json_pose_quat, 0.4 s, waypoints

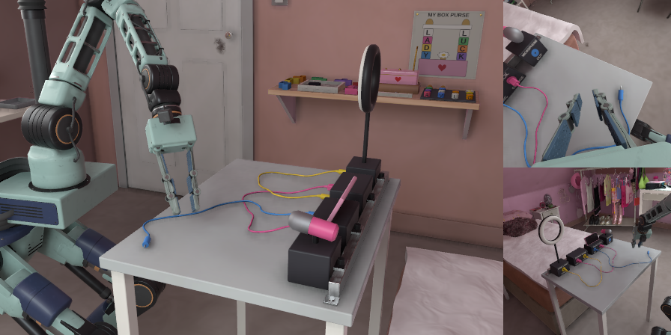R 432 -151 79, 34 -45 -83, -80 -60 -1, 28. Base. Camera 799 -1041 488, -23 92 -33, 97 24 0
{"arm": {"position": [0.432, -0.151, 0.079], "rotation": [0.128, 0.854, -0.431, 0.263], "gripper": 0.028}, "base": [0.000, 0.000, 0.000]}

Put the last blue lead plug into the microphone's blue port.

{"arm": {"position": [0.361, -0.188, 0.054], "rotation": [0.181, 0.757, -0.583, 0.234]}}
